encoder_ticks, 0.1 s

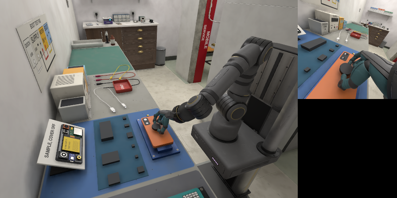R joints 8 -8 29 129 -50 58 149, 426 2 37, 50 0 -87, -1 -100 0, 19, tips 14 17 91, 14 60 91, 6 37 55. Torso joints 404. Base. Camera 616 469 503, -27 -80 -54, -95 32 1
2142,1955,2377,3513,1479,2711,3744,19,14,17,91,14,60,91,6,37,55,404,0,0,2048

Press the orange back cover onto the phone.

2143,1973,2382,3529,1458,2697,3777,15,13,19,90,15,56,91,6,37,55,403,0,0,2048
